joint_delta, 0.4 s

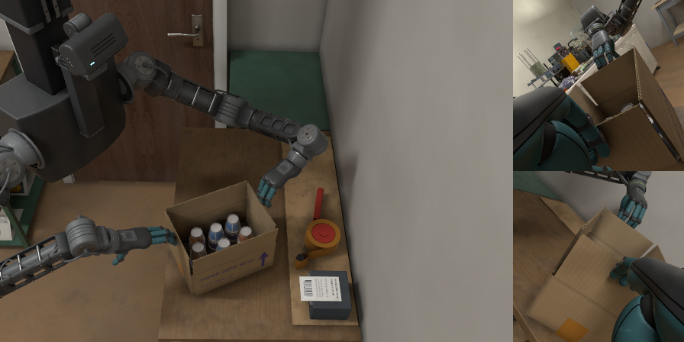R joints 25 61 -30 138 73 -61 -3, 390 -123 166, 8 16 -98, 47 86 18, 96, tips 15 -36 106, 21 130 107, 4 130 109, -13 131 105. L joints 50 34 -25 73 103 -101 -72, 557 220 188, -6 -34 -94, 17 92 -35, 10, tips 15 -34 124, 21 -59 126, 4 -59 125, -13 -60 122. Torso joints 362. Base. Camera 1036 -591 1398, -35 55 -76, 81 58 5

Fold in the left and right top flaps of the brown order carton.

R565380418445410453530500t500500500i500500500m500500500r500500500 L448490497598489550554500t500500500m500499500 B500500500
